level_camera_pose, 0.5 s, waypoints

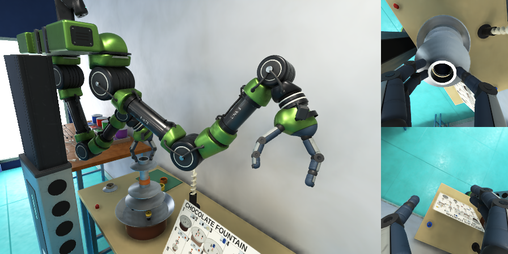R 207 217 422, -31 85 -42, -93 -19 32, 97, tips 0 -58 146, 12 56 147, -12 56 147. L -213 423 930, 1 100 0, 99 -1 17, 51, tips 0 29 148, 12 -42 146, -12 -36 148. Base. Camera 810, 1 28 96, 100 -2 0
R552554355469585458407481532097t500500500i500500500m500500500 L447606483501600500599499517051t500500500i500500500m500500500 B500500500

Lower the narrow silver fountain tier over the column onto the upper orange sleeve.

Rt500499500i500501500m500501500 L447624483501600500599499517035t500490498m500516497
